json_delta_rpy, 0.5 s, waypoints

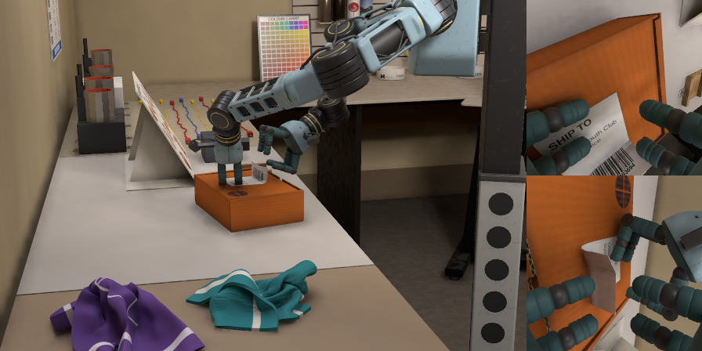R 448 201 118, 68 54 -50, 39 31 87, 26, tips 19 -22 109, 19 21 109, -19 21 109, -19 -21 109. L 523 230 86, 16 -55 -82, 28 -78 57, 37, tips 19 26 110, 19 -27 111, -19 -27 112, -19 26 111. Base. Camera -50 1961 575, 26 -93 -26, -96 -27 -2

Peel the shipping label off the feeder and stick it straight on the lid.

{"right": {"position": {"x": 26.0, "y": -74.1, "z": 35.9}, "rotation": {"roll": -9.4, "pitch": 11.3, "yaw": -0.9}, "grip": 0.85, "thumb": {"thumb_x": 0.0, "thumb_y": -41.5, "thumb_z": 21.6}, "index": {"index_x": 0.0, "index_y": 41.3, "index_z": 21.5}, "middle": {"middle_x": 0.0, "middle_y": 41.3, "middle_z": 21.5}, "ring": {"ring_x": 0.0, "ring_y": -41.3, "ring_z": 21.5}}, "left": {"position": {"x": -13.1, "y": -17.4, "z": -7.7}, "rotation": {"roll": 3.2, "pitch": -0.6, "yaw": 13.8}, "grip": 0.39, "thumb": {"thumb_x": 0.0, "thumb_y": 0.5, "thumb_z": 0.5}, "index": {"index_x": 0.0, "index_y": -14.6, "index_z": 4.6}, "middle": {"middle_x": 0.0, "middle_y": -2.0, "middle_z": -1.0}, "ring": {"ring_x": 0.0, "ring_y": 0.3, "ring_z": 0.1}}, "base": {"forward": -0.1, "left": 0.0, "turn_left": 0.0}}
